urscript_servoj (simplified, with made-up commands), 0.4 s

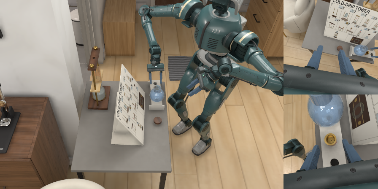R joints 55 62 -95 124 -135 36 17, 366 -135 104, 31 50 -81, 85 -53 0, 56. L joints 98 73 -78 118 -86 67 12, 477 249 424, 53 -37 -77, -57 -82 0, 39. Torso joints 418. Base. Camera 1264 866 1450, -41 -53 -74, -80 60 2
right: servoj([0.9671, 1.0851, -1.6555, 2.1646, -2.3619, 0.6266, 0.2989])
right: rq_move(125)
left: servoj([1.7168, 1.2777, -1.3582, 2.0567, -1.5033, 1.1753, 0.2093])
left: rq_move(165)
set_torso([0.418])
set_base([0.000, 0.000, 0.0000])

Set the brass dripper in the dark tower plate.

right: servoj([0.9122, 0.9859, -1.6458, 2.0628, -2.4195, 0.6113, 0.3248])
set_base([0.000, 0.000, 0.0001])
